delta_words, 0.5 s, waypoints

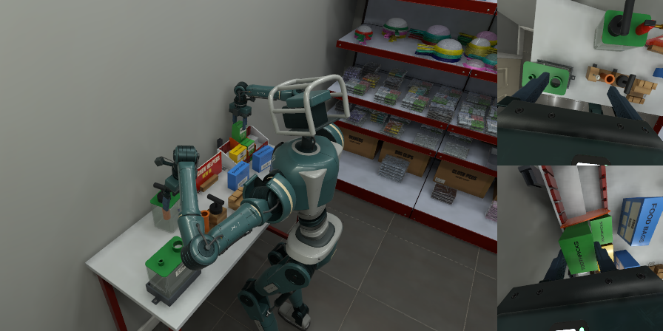R -22 985 1654, -3 100 -4, 83 0 -56, 49. L -222 848 931, -21 97 14, 55 0 84, 110. Base. Camera 1170, 2 60 80, 100 -3 0

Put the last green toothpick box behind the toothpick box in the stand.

R left 4 down 48 near 3 tipaway 2 tipright 2 close 4 L right 0 B500500500
